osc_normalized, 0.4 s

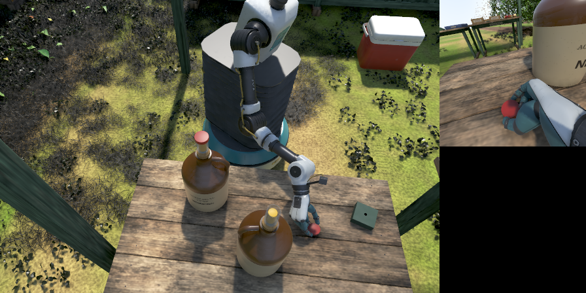R 687 -486 26, 69 5 -72, 8 -100 1, 24, tips 15 20 124, 15 75 125, 6 44 72, -10 40 64, -21 39 58. Base. Camera 693 -997 1125, -39 42 -82, 75 67 -1

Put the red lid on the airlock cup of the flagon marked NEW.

[-0.075, -0.050, 0.445, 0.003, 0.001, -0.079, 0.80, 0.002, 0.007, -0.002, 0.002, -0.013, -0.003, 0.000, -0.001, -0.017, 0.001, 0.000, -0.024, -0.002, 0.005, -0.020, 0.000, 0.000, 0.000]
